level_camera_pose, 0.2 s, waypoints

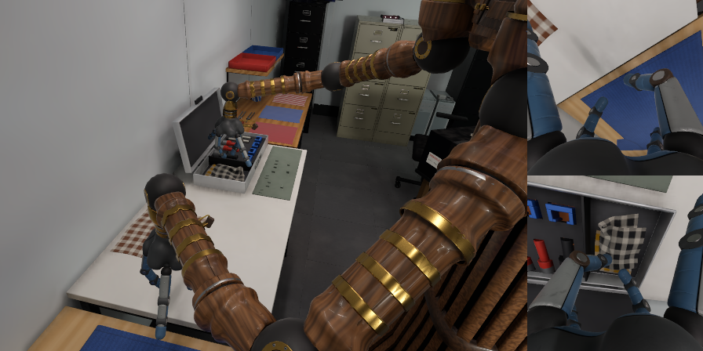R -119 686 1275, -3 100 2, -74 -1 -67, 24, tips 0 -21 179, 144 0 159, 0 22 179, -146 0 157. L -183 675 543, 0 100 0, 100 0 0, 50, tips 0 35 179, 146 0 157, 0 -34 179, -143 0 160. Base. Camera 1640, 3 53 85, 100 -6 0
R470672569497600502426499433024t500500500i500500500m500500500r500500500 L454669386500600500600500500050t500500500i500500500m500500500r500500500 B500500500

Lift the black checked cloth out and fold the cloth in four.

R472674570494600503435498424024i502500498r501500501 Li499500500m500501500r496500496
